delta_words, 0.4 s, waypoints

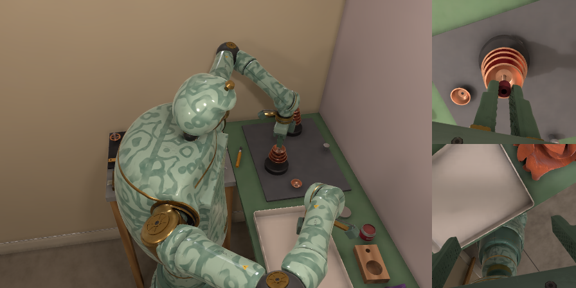R 254 905 532, 0 100 0, -19 0 -98, 110. L 256 1019 1066, 1 100 0, 35 0 94, 15. Base. Camera 1168, 0 69 72, 100 0 0

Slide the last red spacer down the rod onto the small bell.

R right 0 L down 6 close 4 B500500500
